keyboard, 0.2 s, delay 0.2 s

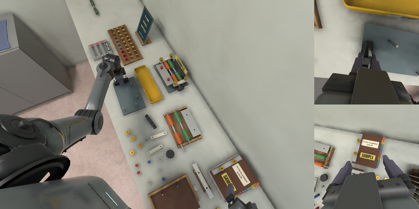R 337 700 -127, 38 82 43, 75 0 -66, 94. L -236 867 501, 0 100 0, 38 0 -93, 26. Base. Head 42 69. Camera 902, 0 93 36, 100 0 0

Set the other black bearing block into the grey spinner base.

L> d5 r35 s6 z4
